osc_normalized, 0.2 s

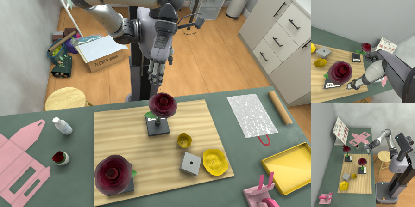R 442 -51 1330, 12 17 -98, 81 -58 0, 81, tips 13 -10 103, 18 89 104, 4 89 106, -11 90 102. Base. Camera 761 -179 1713, -47 18 -86, 18 98 10

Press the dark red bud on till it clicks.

done
